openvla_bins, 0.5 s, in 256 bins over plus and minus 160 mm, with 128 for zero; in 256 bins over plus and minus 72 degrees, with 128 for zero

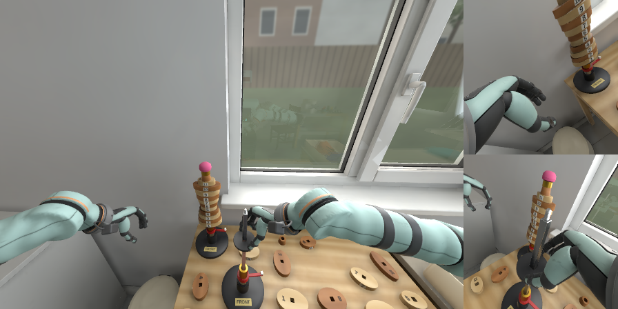R 37 211 401, -48 84 23, -30 -41 86, 27, tips 12 12 104, 14 65 106, 5 38 53. L -276 229 458, 21 88 41, -4 43 -90, 34, tips 13 -16 104, 18 -63 105, 4 -63 105. Base. Head 3 18. Camera 628, -1 -90 -44

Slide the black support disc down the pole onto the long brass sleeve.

128 191 156 128 128 128 35 128 128 128 128 128 128 128 128 128 128 128 128 128 128 128 107 128 128 128 128 128 128 128 128 128 128 128 128 128 128
